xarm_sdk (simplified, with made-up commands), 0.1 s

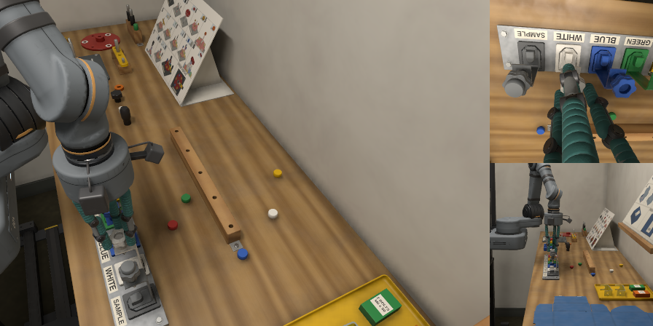R 311 -106 134, 0 0 -100, -73 69 0, 30. Base. Camera 318 -529 672, 36 63 -69, 89 -46 4
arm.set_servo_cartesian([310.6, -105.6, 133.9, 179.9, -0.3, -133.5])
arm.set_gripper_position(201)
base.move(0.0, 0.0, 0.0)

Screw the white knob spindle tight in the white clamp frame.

arm.set_servo_cartesian([310.6, -105.6, 132.9, 180.3, -0.1, -159.5])
arm.set_gripper_position(171)
